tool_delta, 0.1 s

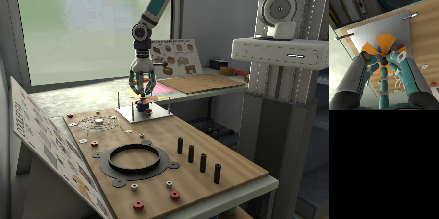R -92 309 1116, 0 100 0, -64 0 -77, 26, tips 0 -21 147, 20 -7 146, 12 17 147, -12 17 147, -20 -7 147. Base. Camera 1243, 0 33 94, 100 -1 0

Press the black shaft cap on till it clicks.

R501501493t500500500i500500500m500500500r500500500l499500500
